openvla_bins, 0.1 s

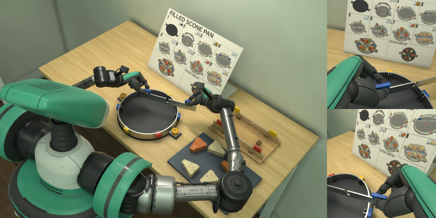R 106 -29 1399, -65 34 69, 32 -70 64, 0, tips 15 37 124, 17 54 126, 7 45 63, -10 42 56, -22 41 51. L -70 -73 1437, 63 65 42, -31 71 -63, 0, tips 15 -39 124, 16 -56 125, 7 -45 62, -10 -42 56, -22 -42 51. Base. Camera 2002, 1 -67 -75

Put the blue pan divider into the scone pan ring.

112 128 129 128 125 124 1 128 128 128 128 128 128 128 128 128 128 128 128 128 128 128 111 130 127 128 125 124 0 128 128 128 128 128 128 128 128 128 128 128 128 128 128 128 128 128 128
